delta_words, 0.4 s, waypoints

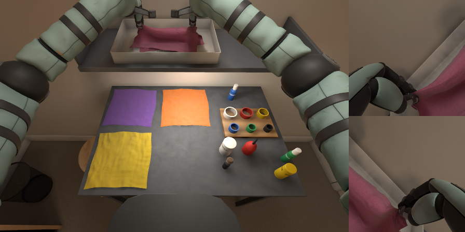R 66 282 592, 0 95 31, 1 -31 95, 0, tips 16 40 102, 19 49 106, 7 43 105. L -122 283 593, 0 95 31, 0 31 -95, 0, tips 16 -32 104, 19 -42 106, 4 -35 102. Base. Head 0 52. Camera 691, 0 82 57, 100 0 0

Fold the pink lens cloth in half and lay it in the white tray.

R down 26 away 31 tipaway 0t501521488i497477489m498490494 L right 1 down 26 away 31 tipnear 1t501474486i495523487m500503497 B500500500
